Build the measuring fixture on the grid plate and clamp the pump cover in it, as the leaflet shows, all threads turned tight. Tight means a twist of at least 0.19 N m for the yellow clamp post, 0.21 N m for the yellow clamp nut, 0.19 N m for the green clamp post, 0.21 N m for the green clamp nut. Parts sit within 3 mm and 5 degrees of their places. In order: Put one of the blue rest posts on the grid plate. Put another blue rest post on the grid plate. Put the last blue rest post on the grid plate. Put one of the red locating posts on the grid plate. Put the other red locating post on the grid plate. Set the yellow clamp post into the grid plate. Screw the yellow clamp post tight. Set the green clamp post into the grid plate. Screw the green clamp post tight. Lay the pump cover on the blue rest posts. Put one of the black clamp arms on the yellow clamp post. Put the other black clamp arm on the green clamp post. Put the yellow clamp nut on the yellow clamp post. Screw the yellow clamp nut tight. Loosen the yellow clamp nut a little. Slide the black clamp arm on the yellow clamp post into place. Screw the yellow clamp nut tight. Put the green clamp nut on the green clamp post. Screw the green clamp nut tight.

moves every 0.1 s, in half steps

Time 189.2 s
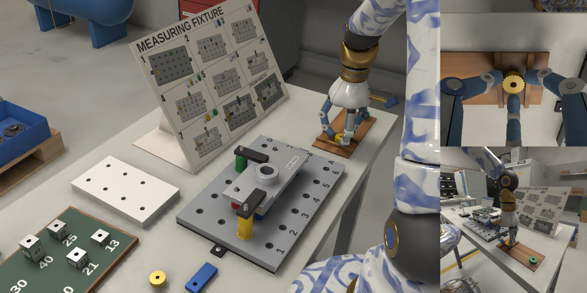C537 R572636450500600500410500456033t500476646i521512646m479512646e569528384

R498504499500500500500t500504500i496498500m504498500
hold
hold
Rt500504500i496498500m504497500
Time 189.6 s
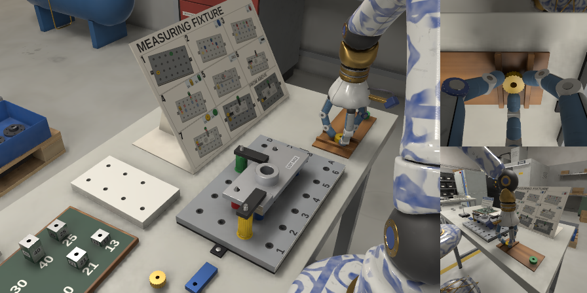C537 R572636450501600500410501457027t500478646i518511646m482511647e568528384

Rt500501500i499499500m502499500
Rt500504498i495497497m506497497
Rt500505498i494496497m507496496
Rt500506498i493496497
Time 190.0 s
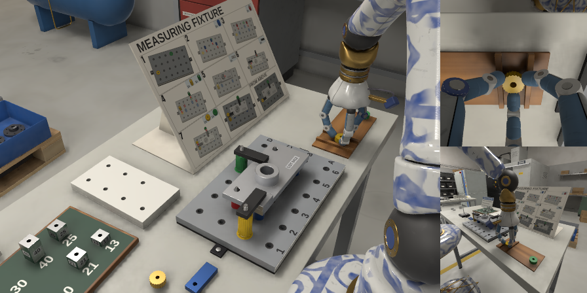C537 R572637450501600500410501457025t500479646i518510646m483510646e568528384

hold
hold
R498486499
R499464497
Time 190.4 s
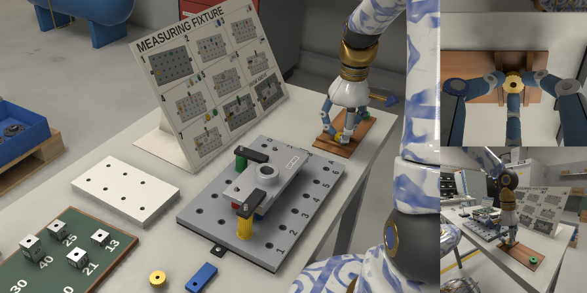C537 R571635450500600500410500456024t500479646i517510646m483510646e568528384

R494430493499496502500
R485406482500488500500
R467400462500476500500
R449410441499464502500
